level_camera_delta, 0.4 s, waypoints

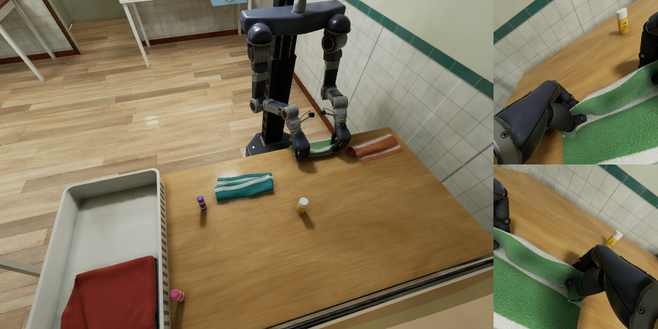R 295 903 728, 21 97 -13, 26 -18 -95, 7, tips 19 31 125, 23 56 127, 3 51 128, -13 48 122, -28 49 109. L 462 904 774, -12 97 -22, -25 18 95, 6, tips 21 -30 126, 21 -54 127, 3 -49 127, -12 -46 120, -28 -49 109. Base. Camera 1733, -1 80 59, 100 1 0

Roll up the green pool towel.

R502502493505500502493t500535485i496476489m502487492r500499499l500500500 L502502492505500501494t499463485i498523490m502511494r500501499l500500500 B500500500
